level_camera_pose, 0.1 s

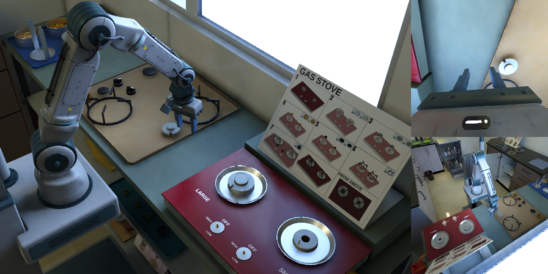R -64 1008 1204, 5 100 8, -85 0 53, 47. Base. Camera 1114, 0 66 75, 100 0 0
R484752551505600508415500553047 B500500500

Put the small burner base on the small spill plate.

R476753563507599509420500561044
